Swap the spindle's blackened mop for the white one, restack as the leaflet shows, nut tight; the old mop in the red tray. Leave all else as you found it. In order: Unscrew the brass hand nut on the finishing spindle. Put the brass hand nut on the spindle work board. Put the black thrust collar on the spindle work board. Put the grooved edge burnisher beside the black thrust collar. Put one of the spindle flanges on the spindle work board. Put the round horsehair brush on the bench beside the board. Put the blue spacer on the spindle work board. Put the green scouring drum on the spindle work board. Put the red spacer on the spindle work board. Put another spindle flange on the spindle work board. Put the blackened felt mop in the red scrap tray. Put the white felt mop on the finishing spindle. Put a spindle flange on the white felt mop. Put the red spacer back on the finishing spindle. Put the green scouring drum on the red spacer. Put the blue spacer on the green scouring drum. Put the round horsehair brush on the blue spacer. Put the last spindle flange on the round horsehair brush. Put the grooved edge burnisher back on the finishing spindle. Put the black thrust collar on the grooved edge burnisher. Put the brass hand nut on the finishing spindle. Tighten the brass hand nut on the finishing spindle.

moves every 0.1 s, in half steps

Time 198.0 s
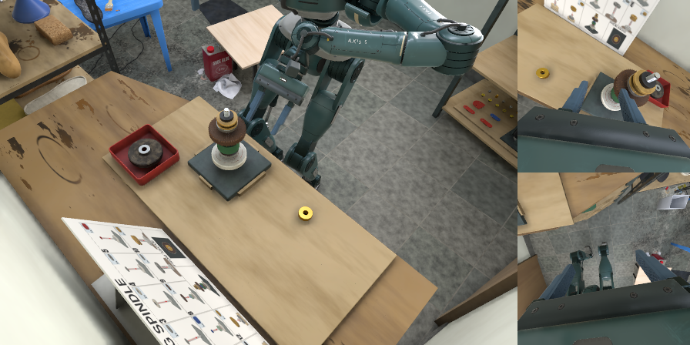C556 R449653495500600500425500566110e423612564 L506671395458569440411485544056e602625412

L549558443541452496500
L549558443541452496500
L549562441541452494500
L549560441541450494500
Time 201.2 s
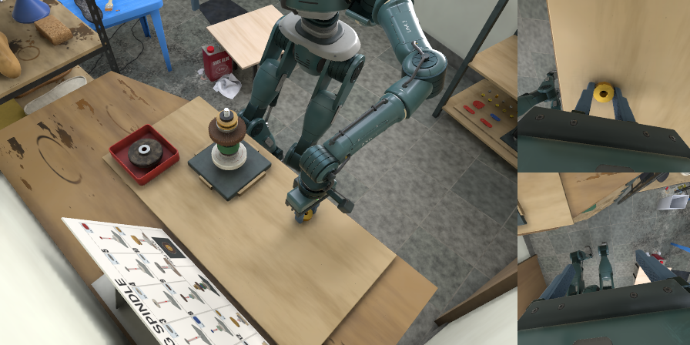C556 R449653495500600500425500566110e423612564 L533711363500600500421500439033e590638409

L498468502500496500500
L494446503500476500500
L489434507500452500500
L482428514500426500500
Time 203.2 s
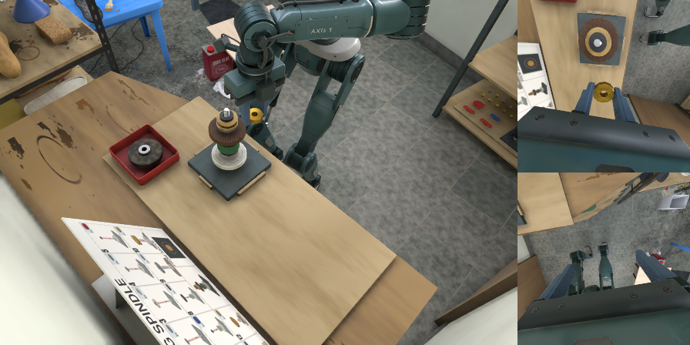C556 R449653495500600500425500566110e423612564 L499652391500600500576500565033e570607416

L445494544500398502500e458482518
L458500536500414500500e464486516
L471500523500436500500e474490513
L485500512500464500500
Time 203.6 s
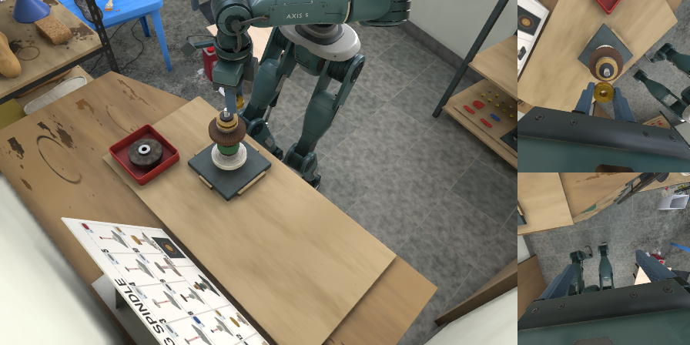C556 R449653495500600500425500566110e423612564 L490652398500600500523500597033e562604420

L496500504500486500500
hold
hold
L489506505
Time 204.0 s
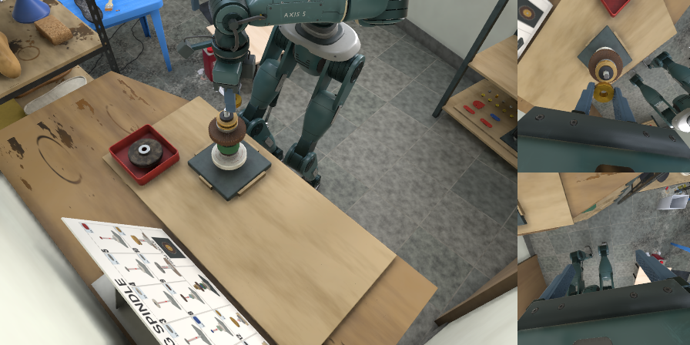C556 R449653495500600500425500566110e423612564 L490652399500600500517500599033e561603420

L477514508
L477522506
L486522502
L496516502
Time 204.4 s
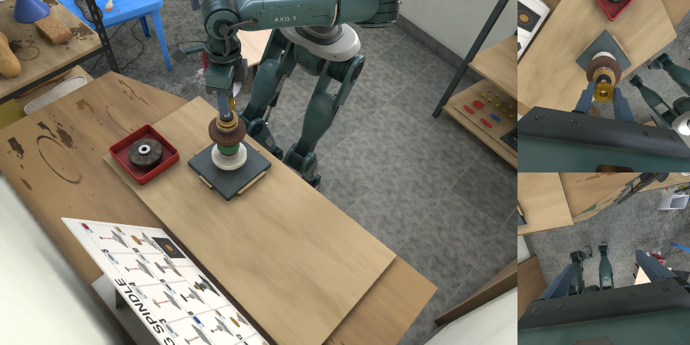C556 R449653495500600500425500566110e423612564 L486656400500600500517500599033e558605420

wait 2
L500498500
hold
L500502500
L500508500
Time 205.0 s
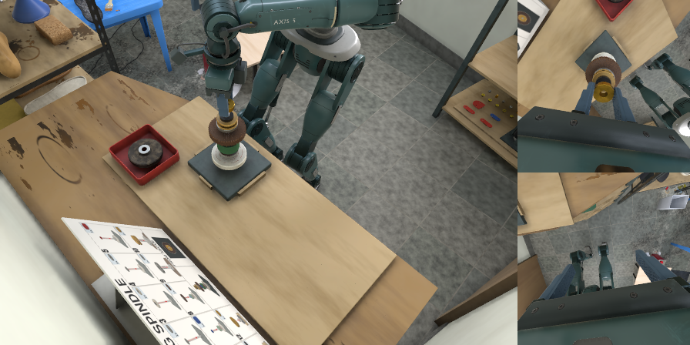C556 R449653495500600500425500566110e423612564 L485657400500600500517500599033e558606420

L500512500
L500512500
L500512500
L500512500
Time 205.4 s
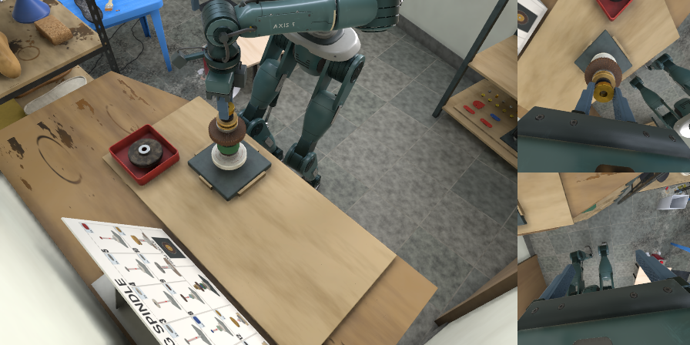C556 R449653495500600500425500566110e423612564 L485659400500600500517500599033e558607419

L500510500
L500500500
hold
hold
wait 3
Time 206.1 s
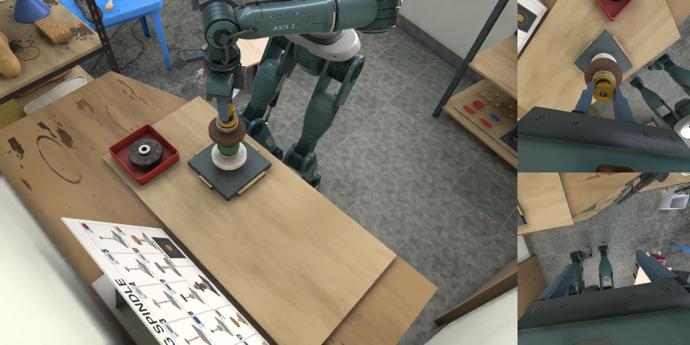C556 R449653495500600500425500566110e423612564 L485660400500600500517500599033e558607419

L500500500500544500500
L500500500500588500500
L500500500500604500500e503510494
L500500500500606500500
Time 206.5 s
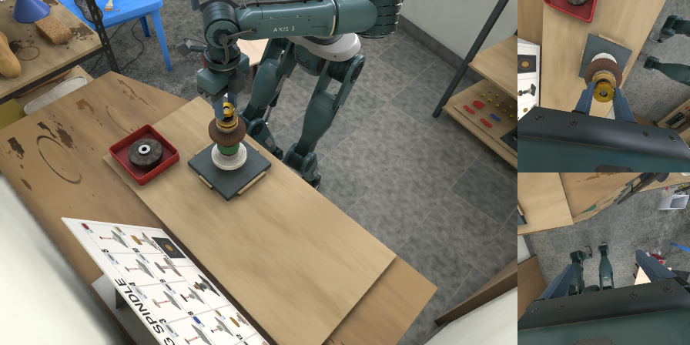C556 R449653495500600500425500566110e423612564 L485660400500600500569500572033e558609418

L500500500500608500500
L500500500500608500500e500510496
L500500498500606500500
L500500498502606500500
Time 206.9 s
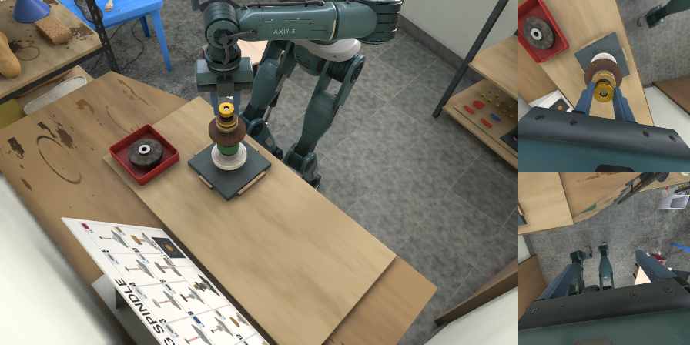C556 R449653495500600500425500566110e423612564 L486660400500600500600500501033e559611417

L498500498502606500500e498508498
L498500498500606500500
L498500498500606500500
L498500498500606500500
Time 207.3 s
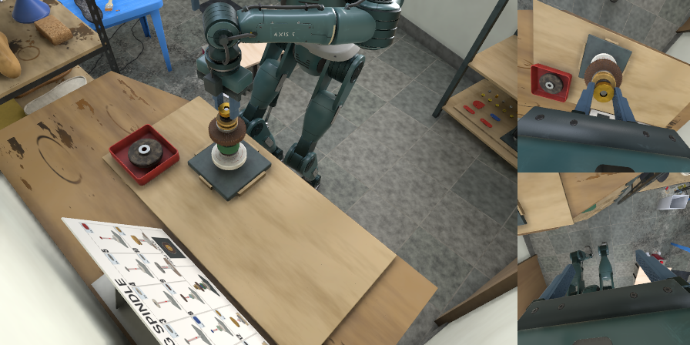C556 R449653495500600500425500566110e423612564 L486660400500600501572500431033e559614416

L498500500500606500500e500506498
L496500500500608500500
L496500500500608502500
L496500500500608502500e500506498
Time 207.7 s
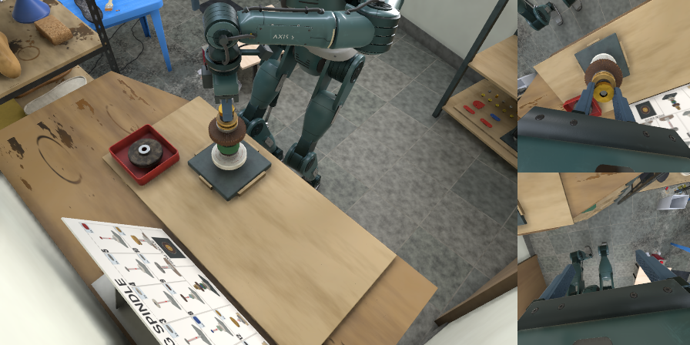C556 R449653495500600500425500566110e423612564 L486660400500600500502500400033e559616415

L496500500500608500500
L496500502500608500500
L496500502500606502500
L496500502502606502500e500502500
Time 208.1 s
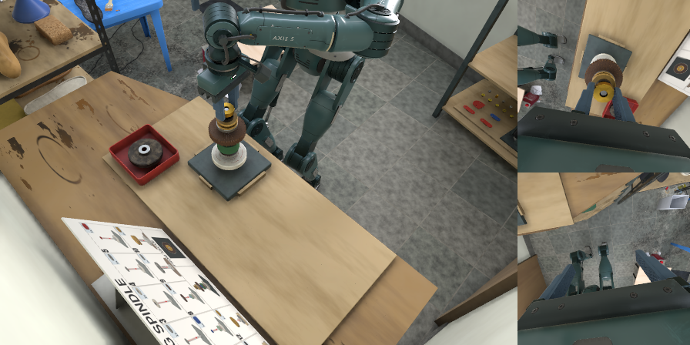C556 R449653495500600500425500566110e423612564 L486660400500600500431500428033e558618415

L498500502502608500500
L498500502500608500500
L498500502500606500500
L498500504500608500500e498502500
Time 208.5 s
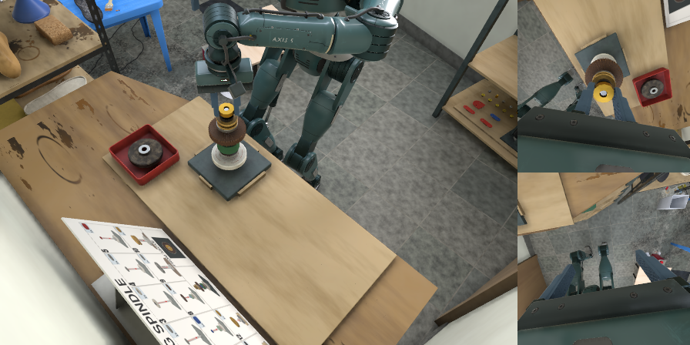C556 R449653495500600500425500566110e423612564 L486660400500600500400500498033e558619415

L498500504500608500500
L498500502500608500500
L500500502500606500500
L500500502500598500500e500504498
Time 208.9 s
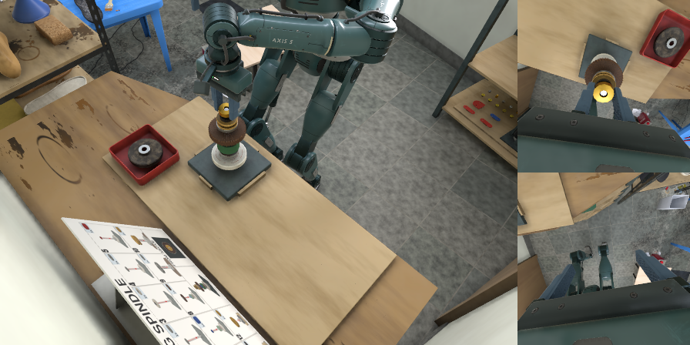C556 R449653495500600500425500566110e423612564 L485660400500600500427500569033e558621414

L500500502500564500500
hold
hold
hold
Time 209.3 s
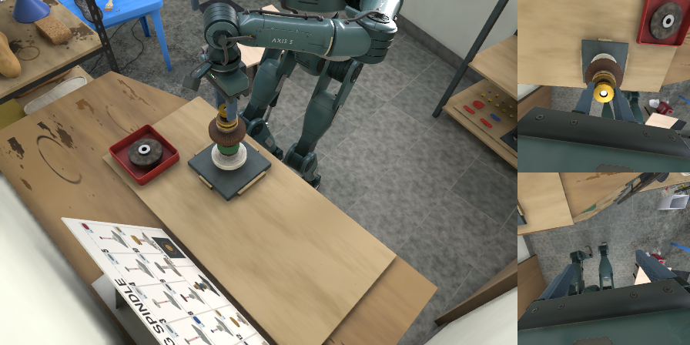C556 R449653495500600500425500566110e423612564 L485660400500600500442500581033e558621414

L500500502500500500510
L500500502500500500509
hold
hold
